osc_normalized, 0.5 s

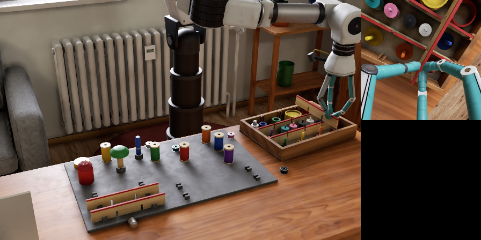R 581 153 916, -6 3 -100, 5 100 3, 0, tips 0 -6 198, 4 4 198, -3 5 198. Base. Camera 1405 -830 1534, -77 44 -46, 50 87 -1

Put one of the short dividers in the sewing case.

[0.009, -0.004, -0.048, -0.006, -0.009, 0.000, 0.40, 0.000, 0.000, 0.000, 0.000, 0.000, 0.000, 0.000, 0.000, 0.000, 0.000, 0.000, 0.000]
